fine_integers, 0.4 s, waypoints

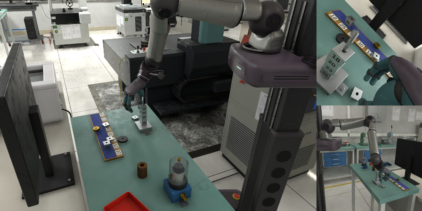R 530 -134 915, -1 0 -100, 83 55 0, 34, tips 15 23 124, 24 71 126, 6 71 126, -10 40 66, -21 40 59. Base. Camera 455 854 1455, -3 -88 -47, -100 3 1
53033,-13393,91539,-14861,-27597,4,3355,1493,2254,12410,2352,7098,12552,615,7120,12573,-995,4023,6609,-2124,3952,5937,0,0,0

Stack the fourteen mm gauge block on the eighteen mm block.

53126,-13516,87322,-14359,-27950,-56,3408,1493,2249,12406,2353,7050,12554,610,7105,12593,-1000,4018,6614,-2095,3956,5945,-25,8,-1
